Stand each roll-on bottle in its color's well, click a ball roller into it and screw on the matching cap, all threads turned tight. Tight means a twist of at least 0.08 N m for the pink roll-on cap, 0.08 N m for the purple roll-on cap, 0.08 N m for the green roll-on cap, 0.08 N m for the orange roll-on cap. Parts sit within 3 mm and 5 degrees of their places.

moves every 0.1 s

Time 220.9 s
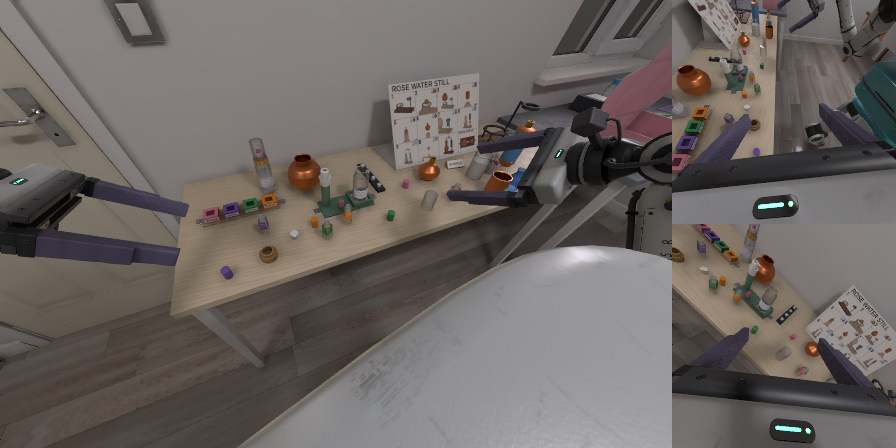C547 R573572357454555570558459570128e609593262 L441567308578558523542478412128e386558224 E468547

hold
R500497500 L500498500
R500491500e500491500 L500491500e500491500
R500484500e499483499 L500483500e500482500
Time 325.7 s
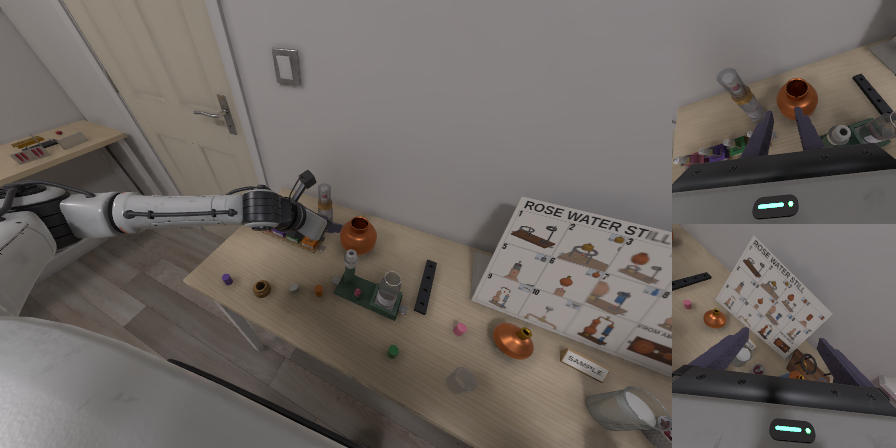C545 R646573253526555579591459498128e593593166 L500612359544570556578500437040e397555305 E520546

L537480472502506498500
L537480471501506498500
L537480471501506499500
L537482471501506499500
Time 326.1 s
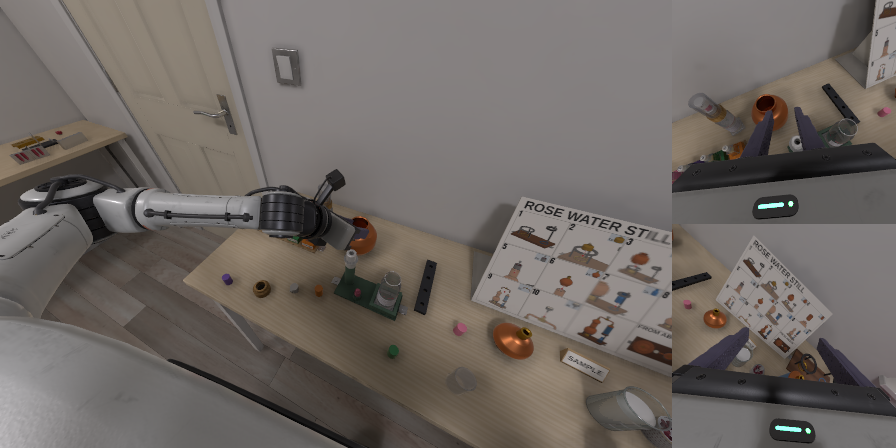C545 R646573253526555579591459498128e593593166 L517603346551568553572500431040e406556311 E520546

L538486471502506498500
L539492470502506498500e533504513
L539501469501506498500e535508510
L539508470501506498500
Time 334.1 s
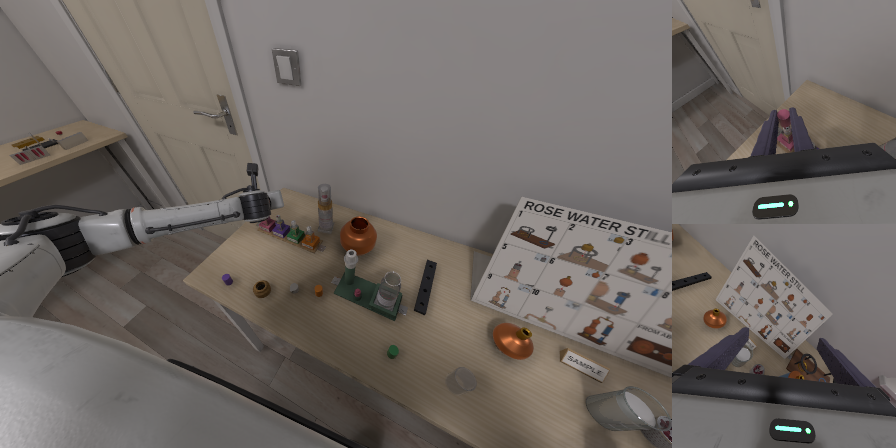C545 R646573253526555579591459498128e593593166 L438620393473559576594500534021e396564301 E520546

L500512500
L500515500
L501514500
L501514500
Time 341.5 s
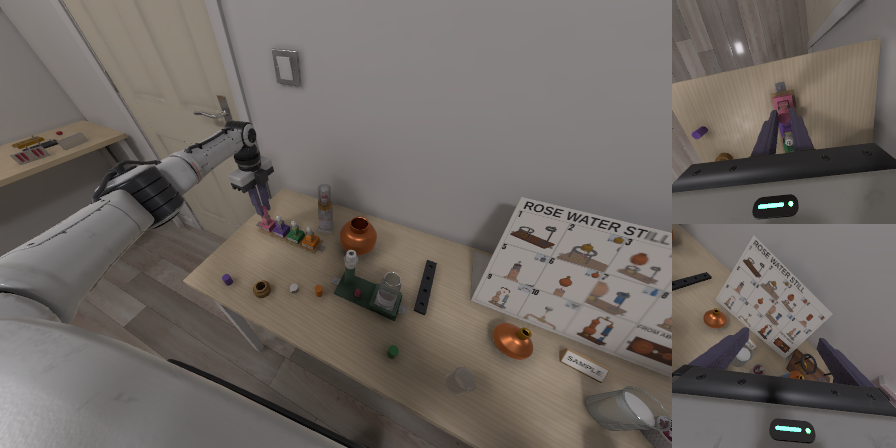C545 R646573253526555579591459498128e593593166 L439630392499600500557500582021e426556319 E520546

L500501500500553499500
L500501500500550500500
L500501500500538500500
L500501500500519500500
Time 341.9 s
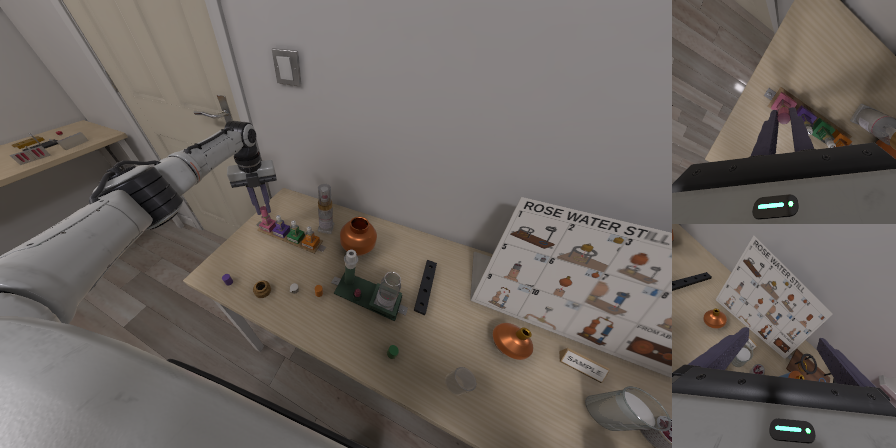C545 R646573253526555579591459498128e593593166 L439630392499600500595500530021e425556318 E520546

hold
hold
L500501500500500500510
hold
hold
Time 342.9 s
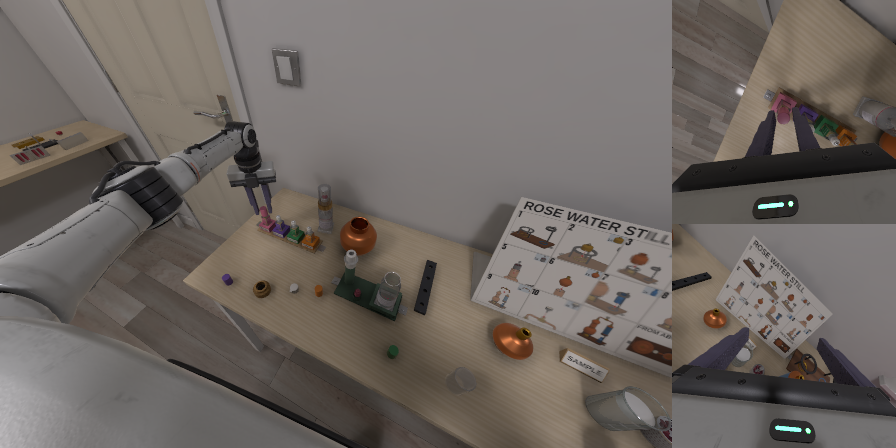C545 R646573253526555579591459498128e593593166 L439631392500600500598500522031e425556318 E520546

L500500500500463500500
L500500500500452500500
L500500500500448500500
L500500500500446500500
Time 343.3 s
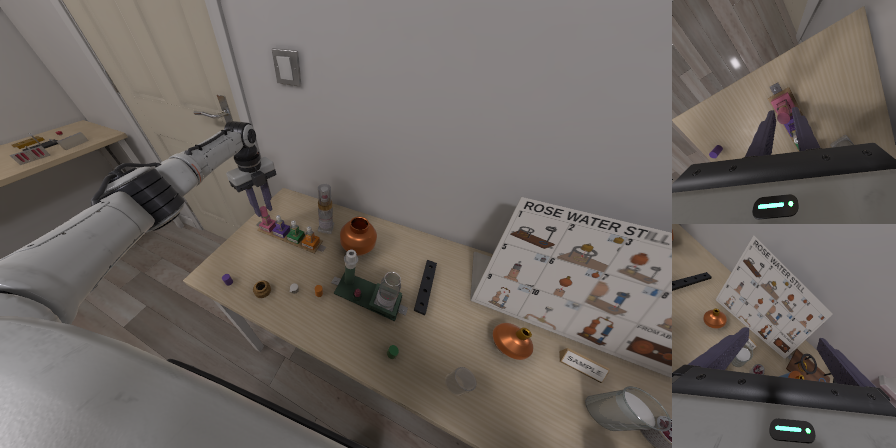C545 R646573253526555579591459498128e593593166 L439631392500600500571500571031e426557318 E520546

L500500500500445500500e499499500
L500500500500445500500
L500499500500445500500
L500500500500446500500
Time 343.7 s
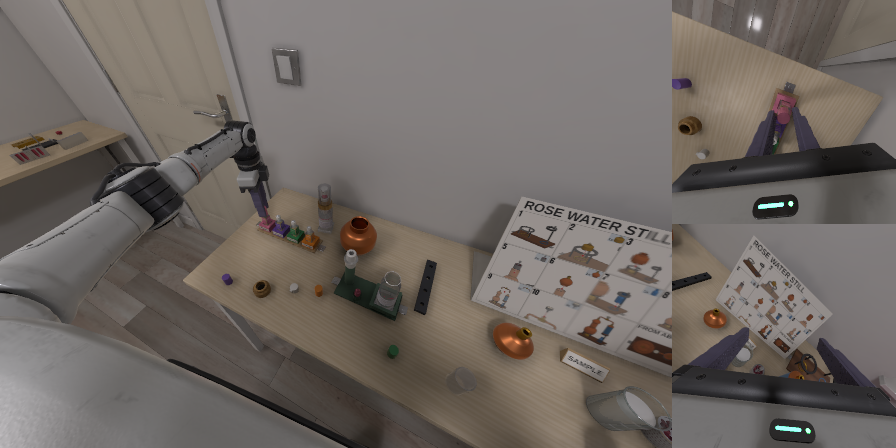C545 R646573253526555579591459498128e593593166 L439630392500600500485500599031e426557318 E520546

L500500500500446500500
L500500500500445500500
L501500500500445500500
L500500500500446500500
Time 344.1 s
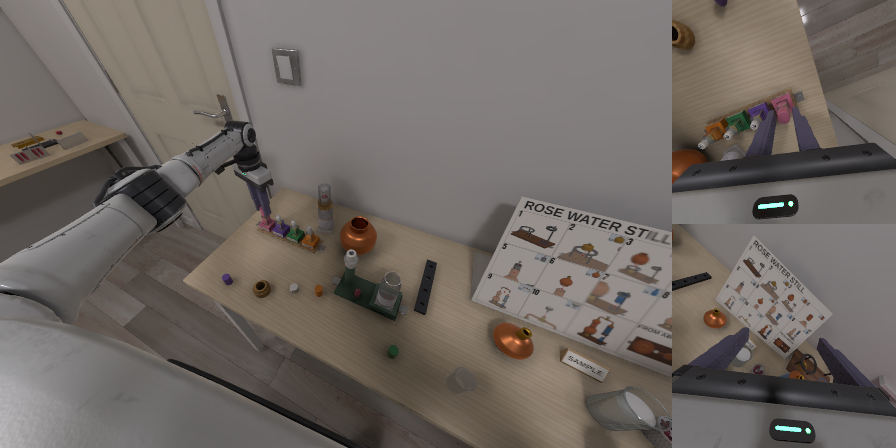C545 R646573253526555579591459498128e593593166 L439630392500600500417500555031e426558318 E520546

L500500500500446500500e500499500
L500500500500445500500
L499500500500445500500
L500501499500446500500
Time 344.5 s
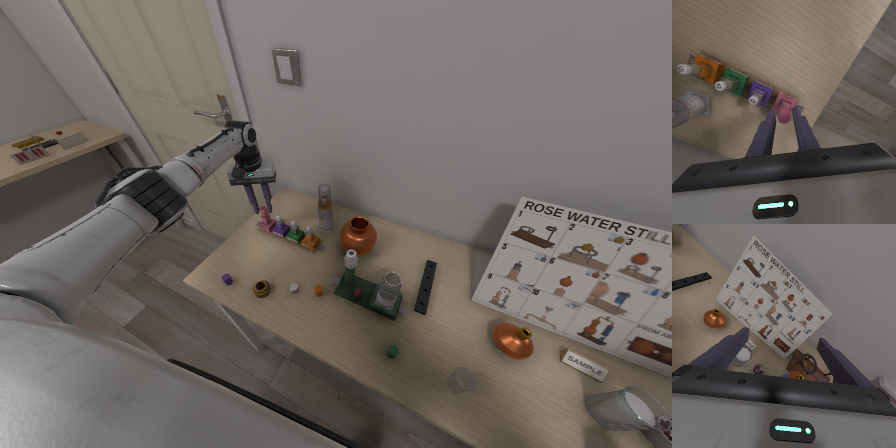C545 R646573253526555579591459498128e593593166 L439630392499600500401500485031e427558318 E520546

L500500500500446500500
L500500500500445500500
L500500500500445500500
L500500500500449500500
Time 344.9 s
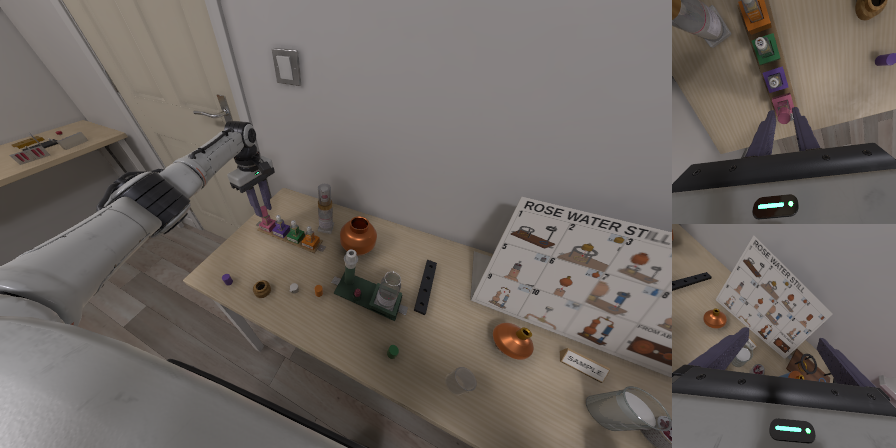C545 R646573253526555579591459498128e593593166 L439630392499600500453500412031e428559318 E520546

L500500500500454500500e499500499
L501500500500471500500
L500500500501489500500
L500500500
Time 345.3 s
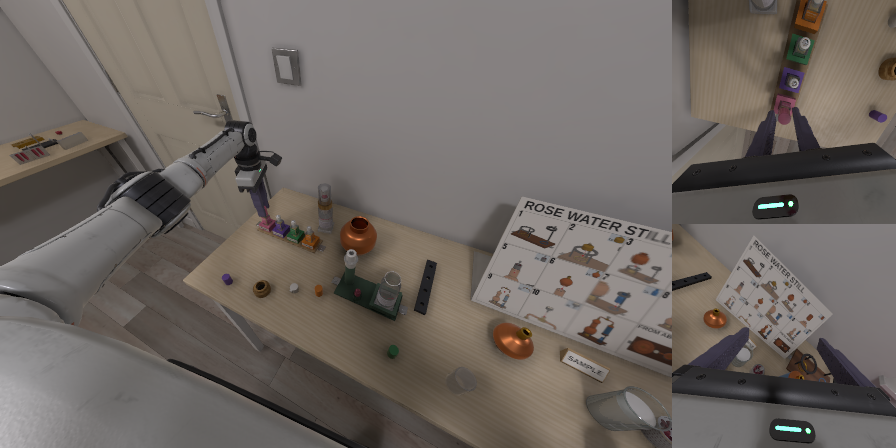C545 R646573253526555579591459498128e593593166 L439630392499600500497500400031e427559318 E520546

L499500500500500500484
hold
hold
hold
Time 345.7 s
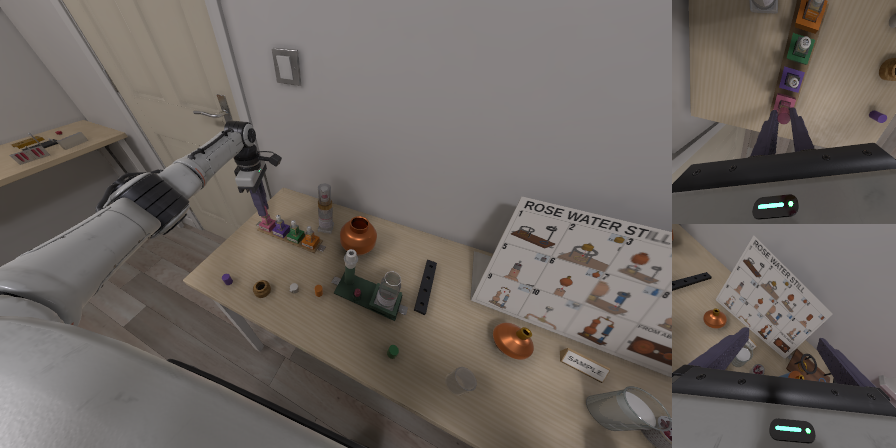C545 R646573253526555579591459498128e593593166 L439630392499600500497500400022e427559318 E520546

L500500500500503500500
L500500500500518500500
L500500500500536500491
L500500500500548500500
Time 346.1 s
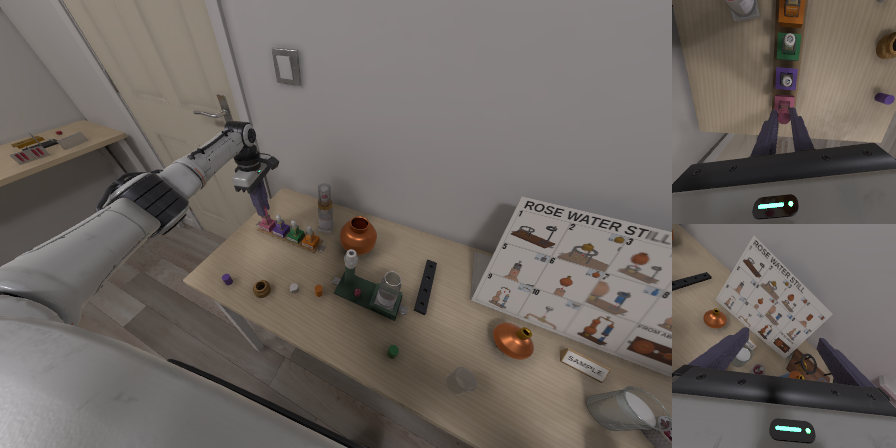C545 R646573253526555579591459498128e593593166 L439630392500600500469500405021e427559318 E520546

L500500500500553500500
L500500500500554500500
L500500500500554500500
L500500500500555500500
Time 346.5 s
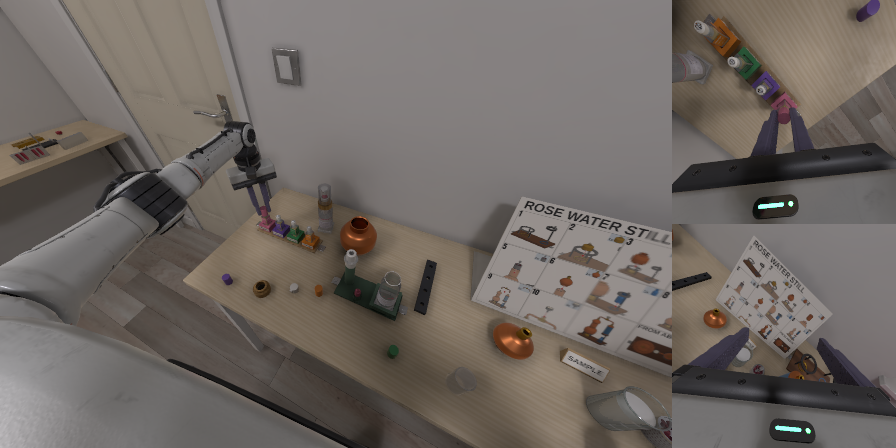C545 R646573253526555579591459498128e593593166 L439630392500600500410500457021e426559318 E520546

L500500500500555500500e500495503
L500501500500555501500
L500501500500555501500
L500501500500554500500
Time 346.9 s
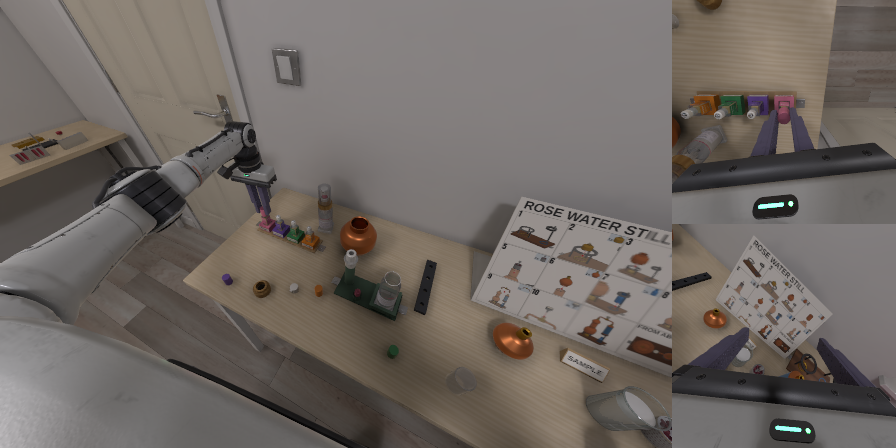C545 R646573253526555579591459498128e593593166 L439631392500600500408500539021e426558318 E520546

L500501500500554500500
L500501500500555500500
L500501501500555500500
L500501501500555500500
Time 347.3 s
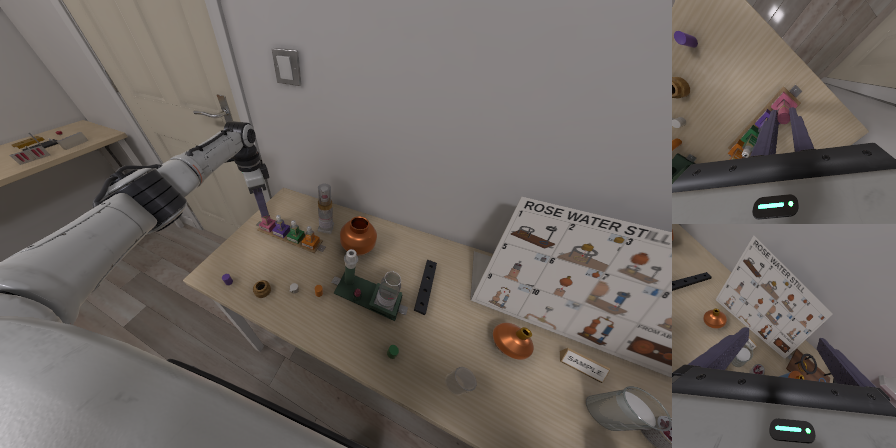C545 R646573253526555579591459498128e593593166 L439631392500600500467500594021e427557318 E520546

L500501500501555500500
L500501500501555500500e494497500
L500501501500554500500
L500501501500554500500
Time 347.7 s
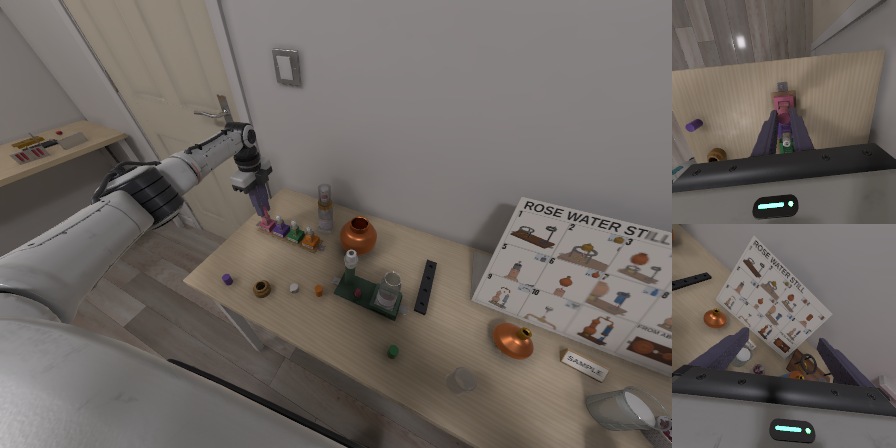C545 R646573253526555579591459498128e593593166 L439631392500600500547500588021e426556319 E520546

L501501500501554500500
L500501500501552500500
L500501501500547500500
L500501501500529500500
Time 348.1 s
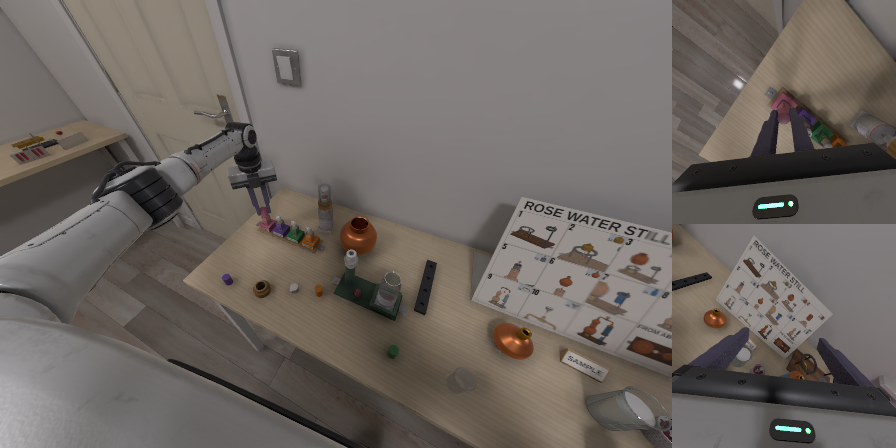C545 R646573253526555579591459498128e593593166 L439631392499600500596501529021e426556318 E520546

L500501501500510500500
L500501500500502499500
hold
L501501500500500500510
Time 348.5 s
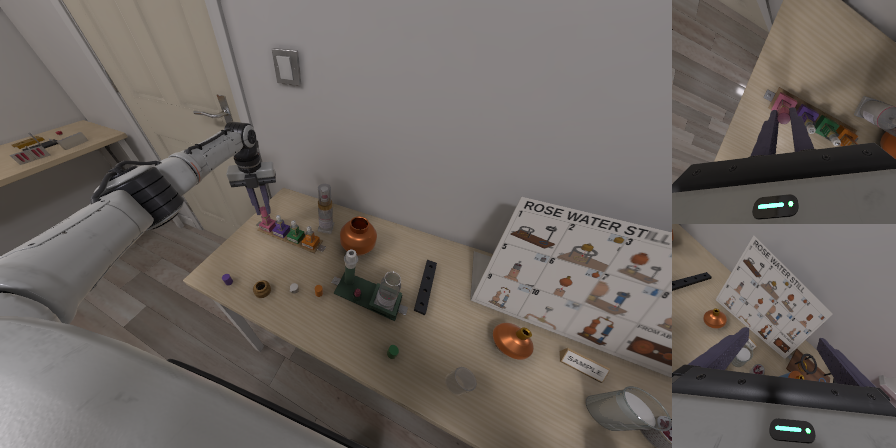C545 R646573253526555579591459498128e593593166 L439631392500600500598500520021e426556318 E520546

hold
hold
hold
L499500500500498500500
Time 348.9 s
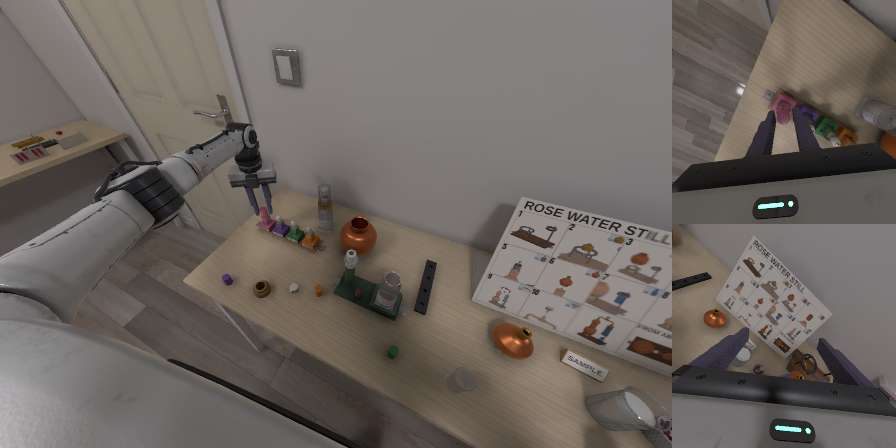C545 R646573253526555579591459498128e593593166 L439631392499600500598501520031e426556318 E520546

L499500500500482500500
L500500500500463500500
L500500500500452500500
L500500500500447500500
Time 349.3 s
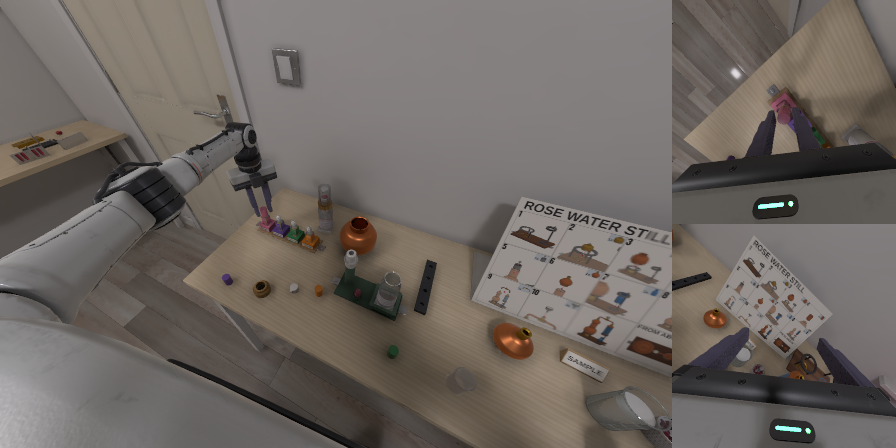C545 R646573253526555579591459498128e593593166 L439631392500600500578501563031e426556318 E520546

L500500500501446500500
L500500500501446500500e496499501
L500500500500445500500
L500499501500445500500
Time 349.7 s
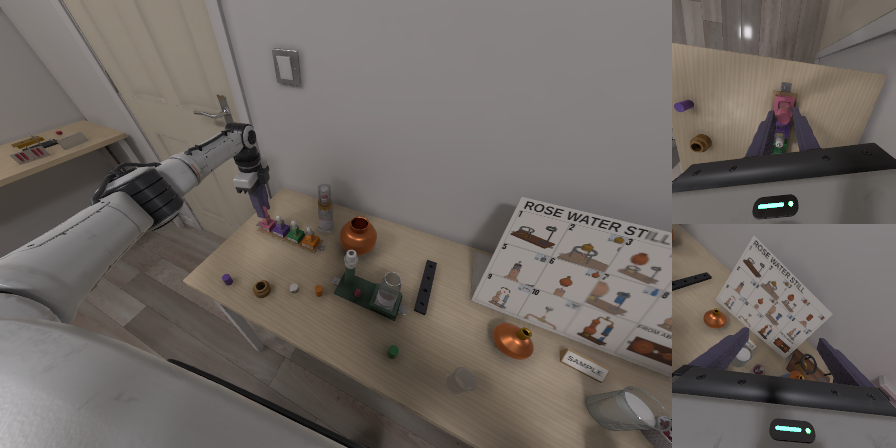C545 R646573253526555579591459498128e593593166 L439631392500600500506500600031e426556318 E520546

L500500500500446500500
L500500500500446500500
L501500500500445500500
L500500500500445500500
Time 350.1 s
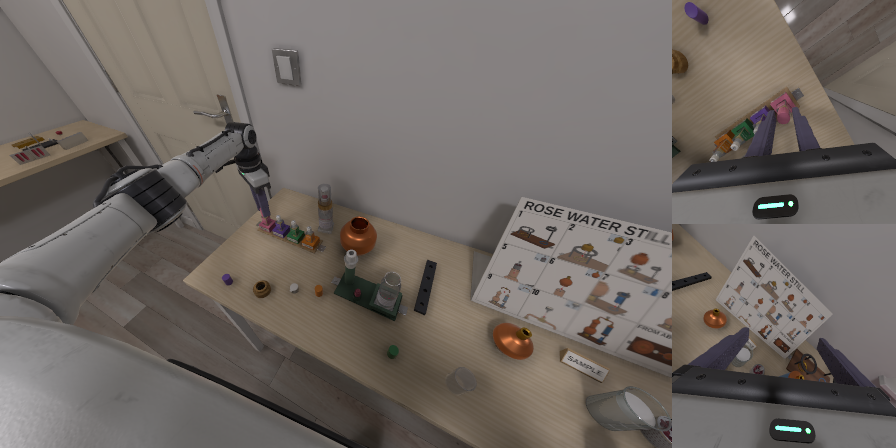C545 R646573253526555579591459498128e593593166 L439631392499600500438499578031e427557318 E520546

L500500500500445500500
L500500499500445500500
L500500499500446500500
L499500500500446500500e499499500
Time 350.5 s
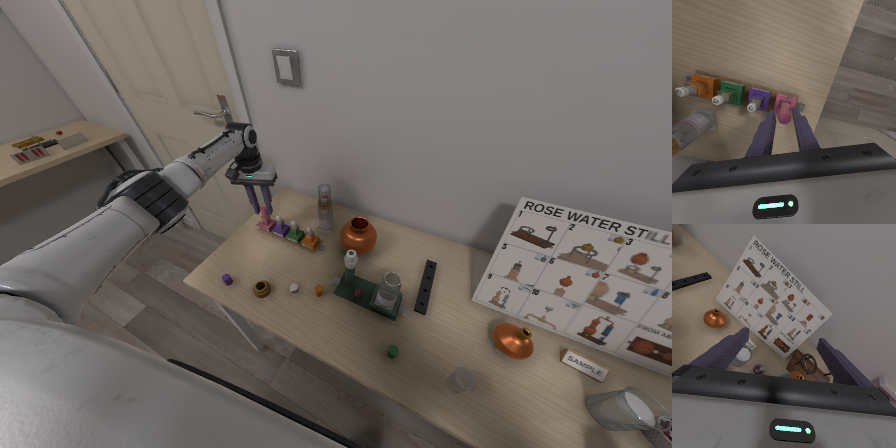C545 R646573253526555579591459498128e593593166 L439631392499600500400499496031e427559318 E520546

L500500500500445500500
L500500500500445500500
L500501500500446499500
L500500500500446500500
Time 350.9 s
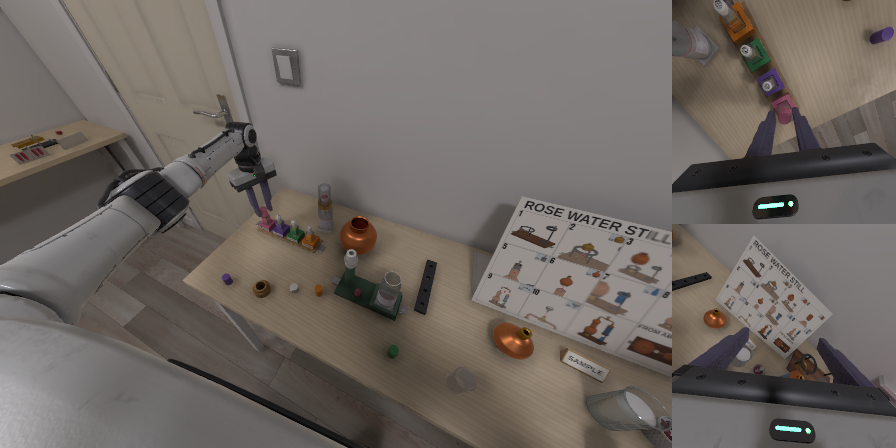C545 R646572253526555579591459498128e593593166 L439631392500600500428500430031e427559318 E520546

L500500500500448500500
L500500500500454500500
L500500500500471500500
hold
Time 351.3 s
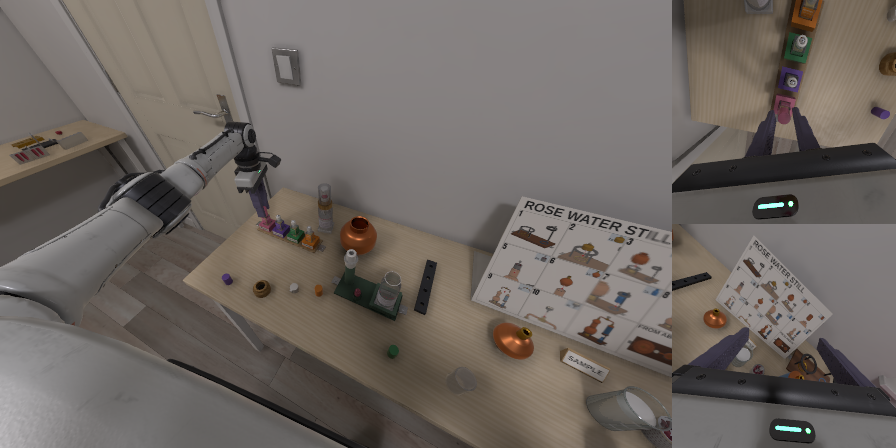C545 R646572253526555579591459498128e593593166 L439631392500600500492500400031e428559318 E520546

hold
L500500500500500500484
hold
hold
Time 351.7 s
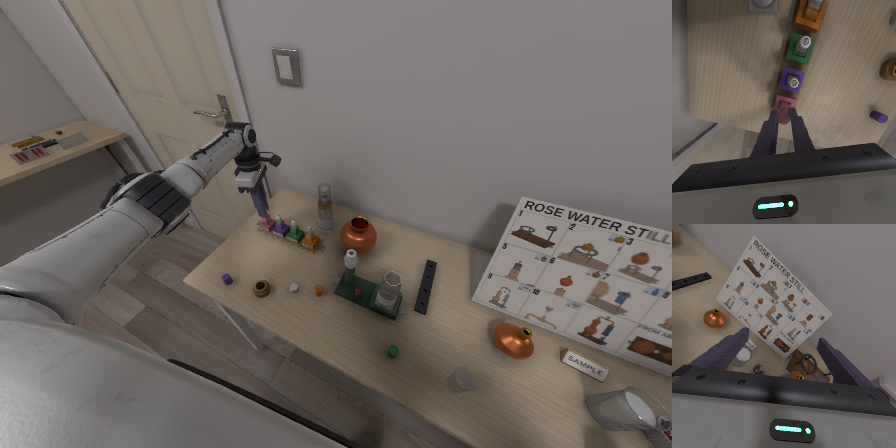C545 R646572253526555579591459498128e593593166 L439631392500600500497500400022e428559318 E520546

hold
L501500500500502500500
L501500500500518500492
L500500500500537500500
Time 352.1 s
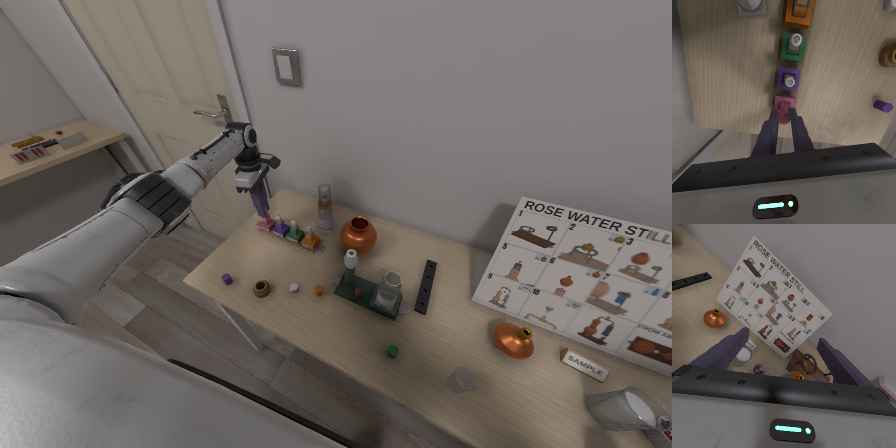C545 R646573253526555579591459498128e593593166 L439631392499600500485500401021e428559318 E520546

L500500500500548500500e496496500
L500500500500552500500
L500500500500554500500
L500500500500555500500
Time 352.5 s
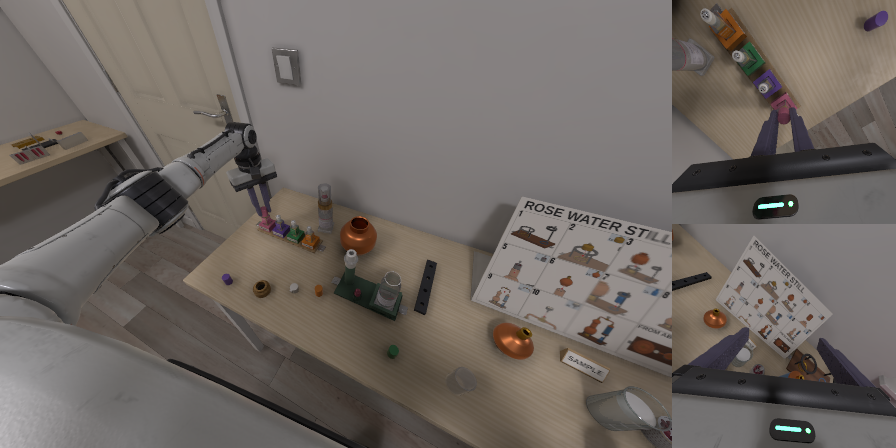C545 R646573253526555579591459498128e593593166 L439631392499600500414500448021e427558318 E520546

L500500500500555500500
L500500500500555500500
L500500500500554500500
L500500500500554500500
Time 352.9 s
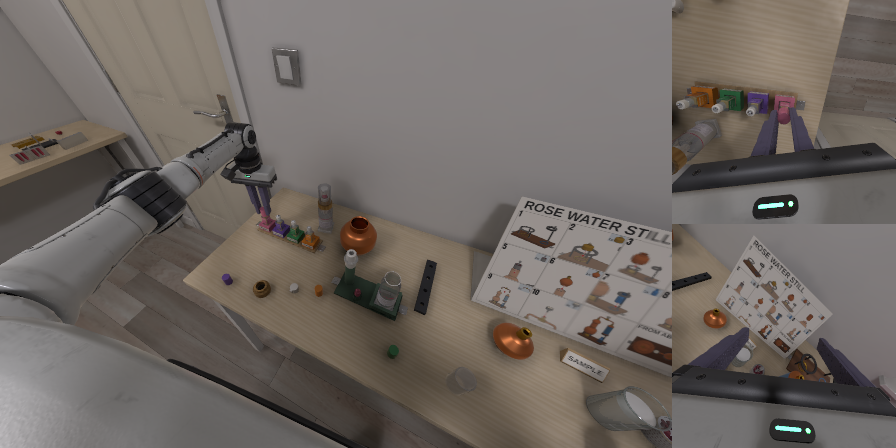C545 R646573253526555579591459498128e593593166 L439631392500600500402500519021e426558318 E520546

L500500500500555500500
L500501500500555500500
L500501500500555500500
L500501500500555500500e499495501
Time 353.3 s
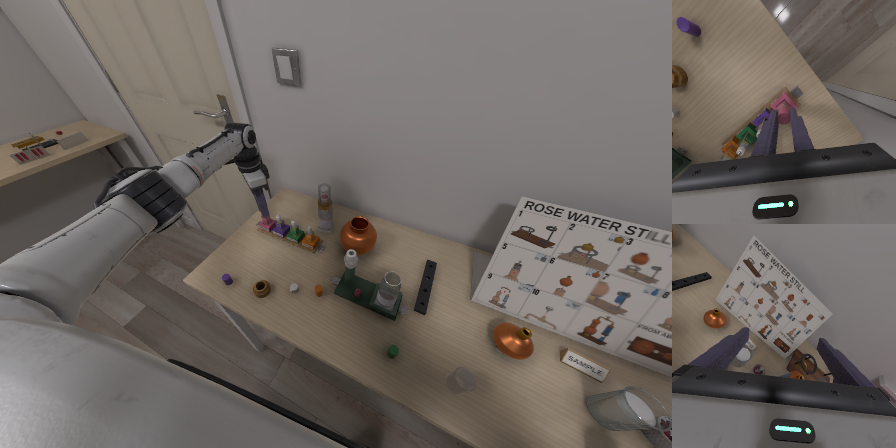C545 R646573253526555579591459498128e593593166 L439631392500600500448500585021e426558318 E520546

L500501500500554500500
L500501500500554500500
L500501500500555500500
L500501500500555500500
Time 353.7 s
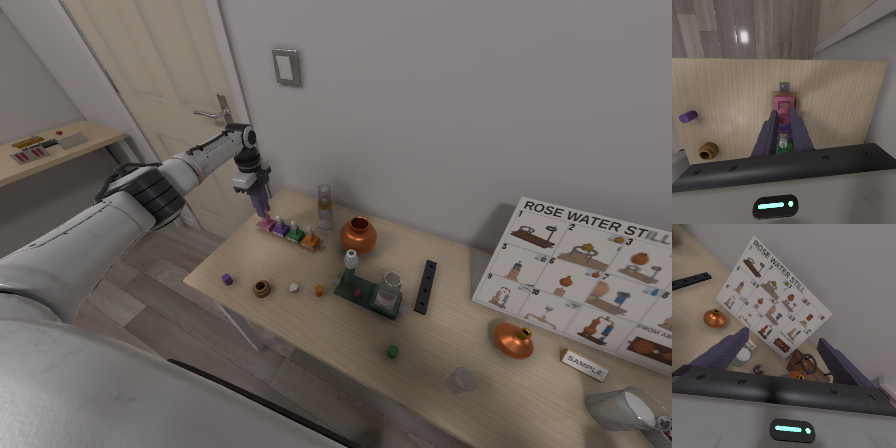C545 R646573253526555579591459498128e593593166 L439632392500600500538500593021e426556318 E520546

L500501500500555500500
L500501500500555500500
L500501500500552500490
L500501500500547500490
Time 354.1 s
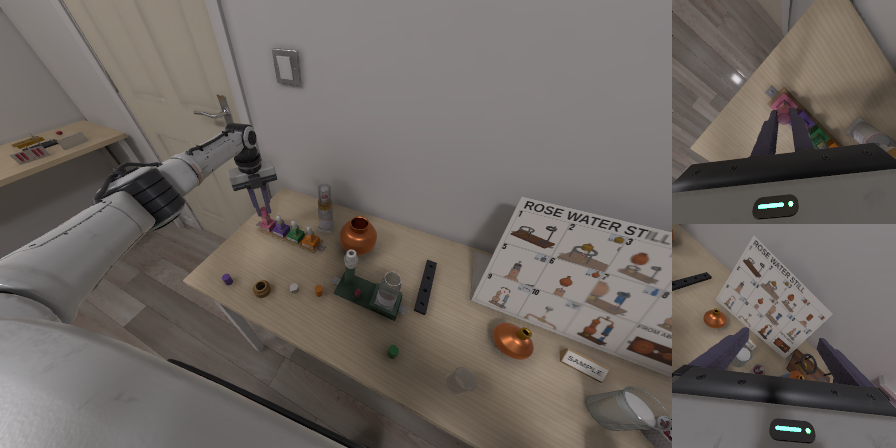C545 R646573253526555579591459498128e593593166 L439632392500600500589500546022e426556318 E520546

L500501500500530500500
L500501500500512500500
hold
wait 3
L500501500500501500515
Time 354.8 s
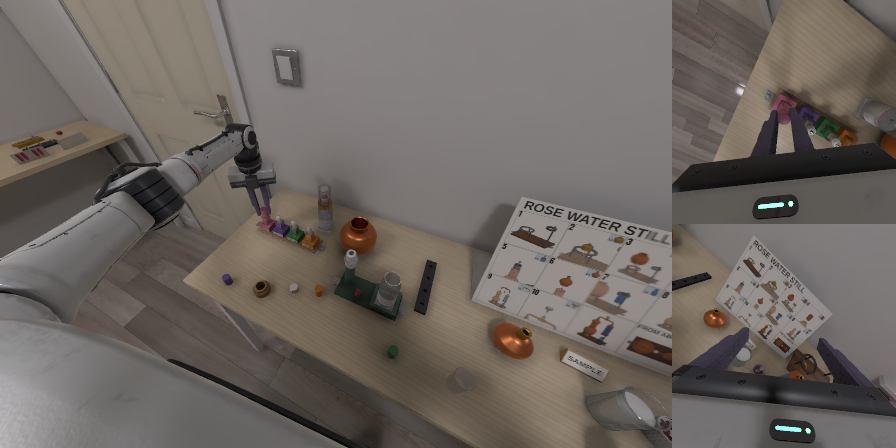C545 R646573253526555579591459498128e593593166 L439632392500600500598500521021e426556318 E520546

hold
hold
hold
hold
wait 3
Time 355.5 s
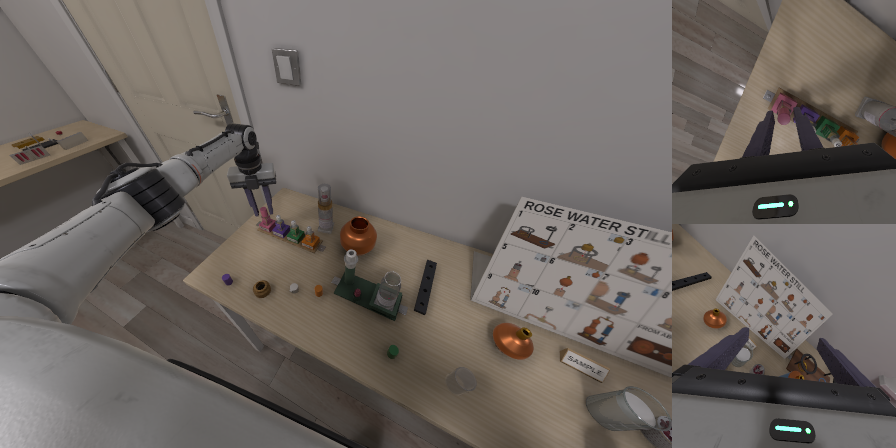C545 R646573253526555579591459498128e593593166 L439632392500600500598500520036e426557318 E520546

L500490499500499500500
L499481497501499501500
L497481491503497502500e469496492
L495486483505495504500
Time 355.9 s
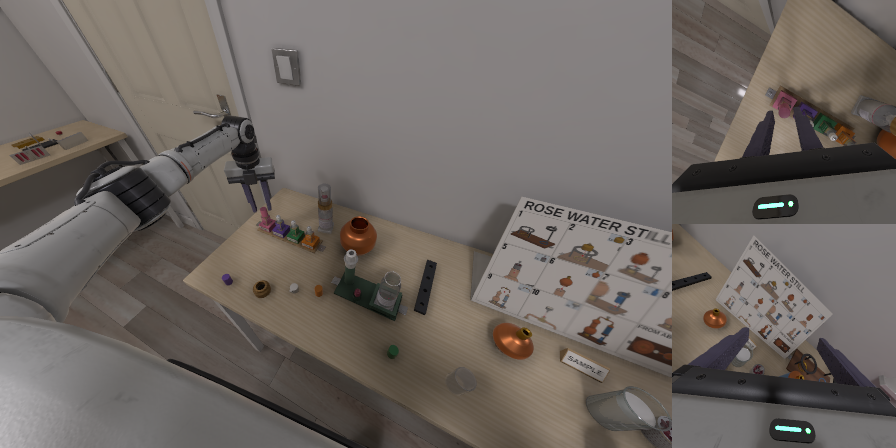C545 R646573253526555579591459498128e593593166 L438626390498600503597502523036e418555316 E520546

L493492476506494506504
L492499471508493507500
L491505466510491507500
L491507463511491507500
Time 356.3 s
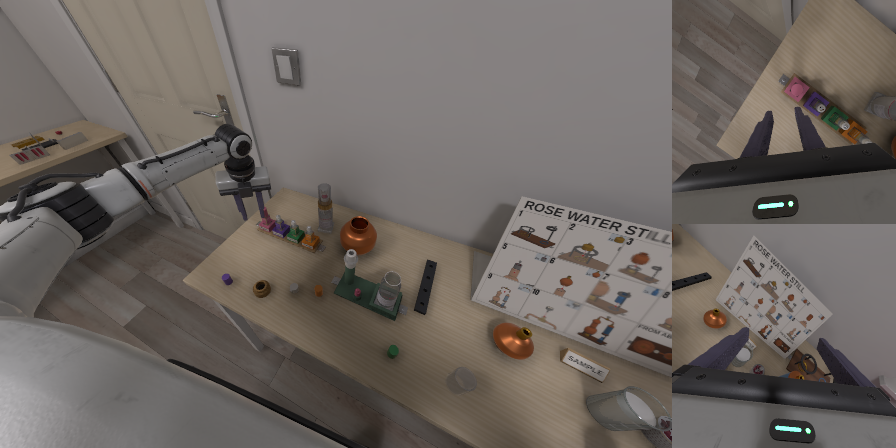C545 R646573253526555579591459498128e593593166 L435625378486598515594508534040e400556307 E520546

L491508463512491507500
L491509463512491507500
L491509462512491507500
L490509462512491506500
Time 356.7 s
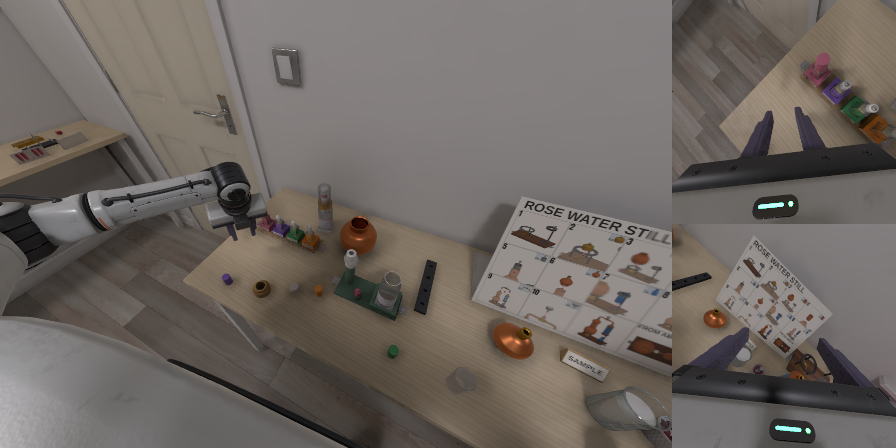C545 R646573253526555579591459498128e593593166 L430628361472591531587510548040e389557297 E520546

L490510463513491506500
L490511463513491506500
L490511464513491505500
L490511465514492505500
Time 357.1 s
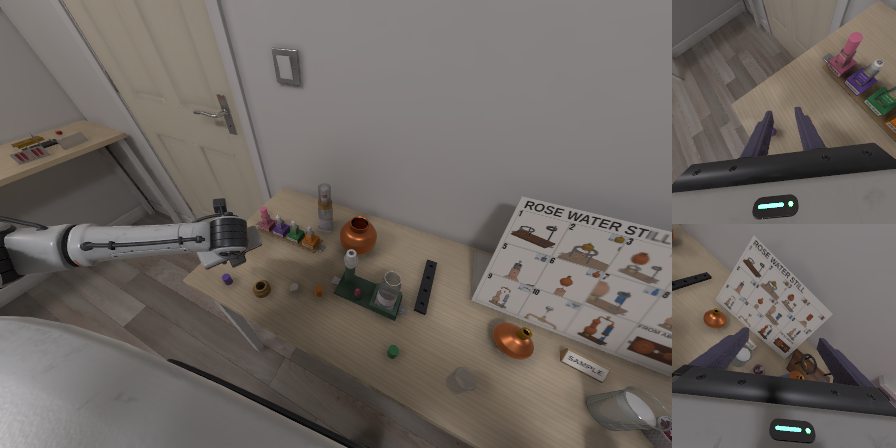C545 R646573253526555579591459498128e593593166 L427632346462582543580507560040e384559291 E520546

L491512469512493505500
L494512478509495503500
L497509487505497502500
L498504494
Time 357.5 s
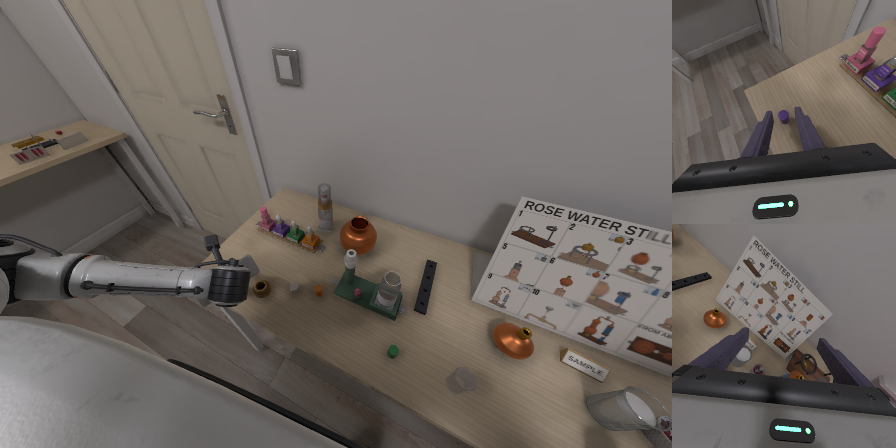C545 R646573253526555579591459498128e593593166 L423637334453571552574500567040e385564289 E520546

L500502499500500500500
hold
hold
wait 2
L499500501
